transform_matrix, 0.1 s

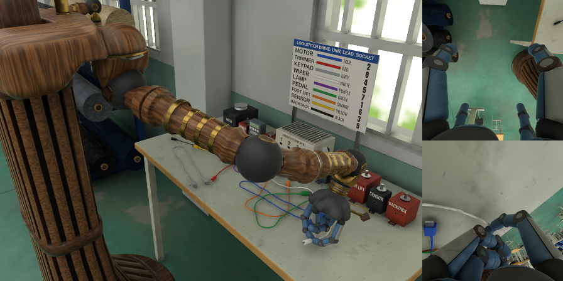R 444 -677 832, -44 8 -89, -88 16 45, 0, tips 0 33 125, 9 -1 163, -1 -29 69, -9 -1 163. L 399 649 1163, 0 0 -100, 67 -74 0, 195, tips 0 110 179, 110 0 179, 0 -110 179, -110 0 179. Base. Camera -351 -1149 1640, 57 69 -45, 77 -64 -2
right matrix: -0.176 -0.878 -0.445 0.444 -0.984 0.157 0.080 -0.677 0.000 0.452 -0.892 0.832; gripper: 0.000; thumb: 0.000 0.033 0.125; index: 0.009 -0.001 0.163; middle: -0.001 -0.029 0.069; ring: -0.009 -0.001 0.163
left matrix: 0.741 0.671 0.001 0.399 0.671 -0.741 -0.003 0.649 -0.001 0.003 -1.000 1.163; gripper: 0.195; thumb: 0.000 0.110 0.179; index: 0.110 0.000 0.179; middle: 0.000 -0.110 0.179; ring: -0.110 0.000 0.179
base: 0.000 0.000 0.000

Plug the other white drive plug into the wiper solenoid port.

right matrix: -0.176 -0.835 -0.522 0.444 -0.984 0.149 0.094 -0.677 0.000 0.530 -0.848 0.858; thumb: 0.000 0.033 0.123; index: -0.004 -0.001 0.153; middle: 0.001 -0.026 0.059; ring: 0.004 -0.001 0.152
left matrix: 0.741 0.671 0.001 0.399 0.671 -0.741 -0.004 0.649 -0.002 0.004 -1.000 1.162
